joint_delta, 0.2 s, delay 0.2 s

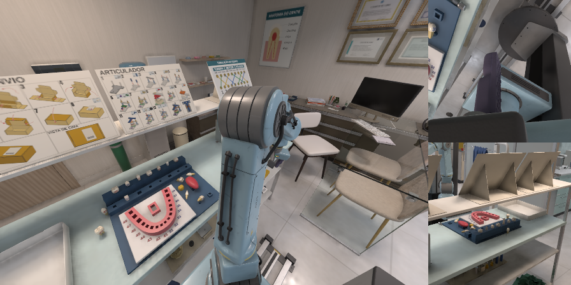R joints 35 12 -45 114 7 71 -64, 210 -369 267, 24 4 -97, -73 -65 -21, 60. Torso joints 510. Base. Camera 5 124 697, 61 -57 -56, -68 -73 0

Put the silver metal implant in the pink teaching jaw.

R492544487583701444689494 B500500500
